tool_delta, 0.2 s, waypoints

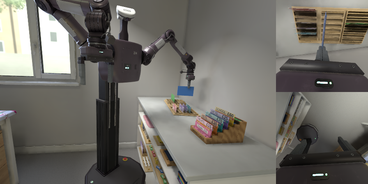R -154 64 526, 0 100 0, -64 0 -76, 110. L 510 186 1325, 0 100 0, 9 0 100, 0. Base. Camera 1198, 1 19 98, 100 -4 0

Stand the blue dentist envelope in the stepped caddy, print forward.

R500500500 L496478495500500481500 B500500500
